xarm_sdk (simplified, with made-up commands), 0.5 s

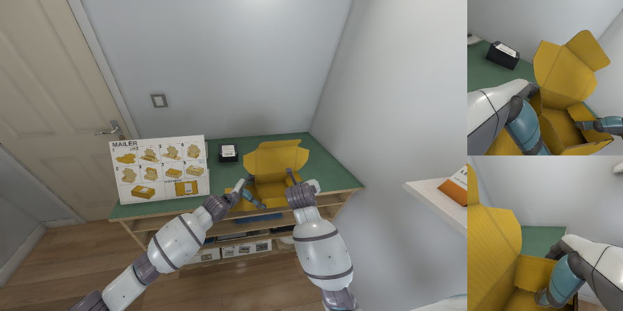R 594 -422 921, 61 -1 -79, 1 -100 3, 57, tips 20 18 154, 30 96 155, 5 96 155. L 606 -230 916, -9 -91 -41, -99 10 -2, 119, tips 22 23 146, 31 -147 142, 6 -143 149. Base. Camera 150 -15 1529, 77 -14 -62, -18 -98 0
right.set_servo_cartesian([594.1, -422.1, 921.1, 178.1, -37.8, 1.9])
right.set_gripper_position(407)
right.move_thumb(20.1, 18.5, 153.8)
right.move_index(29.7, 95.5, 154.9)
right.move_middle(5.3, 96.2, 154.5)
left.set_servo_cartesian([606.3, -230.2, 915.9, -177.9, -66.1, -97.8])
left.set_gripper_position(850)
left.move_thumb(22.0, 23.0, 145.7)
left.move_index(30.6, -146.8, 141.7)
left.move_middle(6.3, -142.7, 149.0)
base.move(0.0, 0.0, 0.0)

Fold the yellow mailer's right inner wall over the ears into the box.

right.set_servo_cartesian([631.7, -430.3, 917.9, 173.2, -40.8, 3.3])
right.set_gripper_position(325)
right.move_thumb(21.0, 19.5, 153.7)
right.move_index(29.6, 83.7, 154.9)
right.move_middle(5.4, 86.1, 154.5)
left.set_servo_cartesian([610.7, -229.9, 914.4, -179.0, -66.0, -94.3])
left.move_thumb(20.6, 10.4, 149.5)
left.move_index(30.0, -142.1, 143.9)
left.move_middle(3.8, -130.4, 152.1)
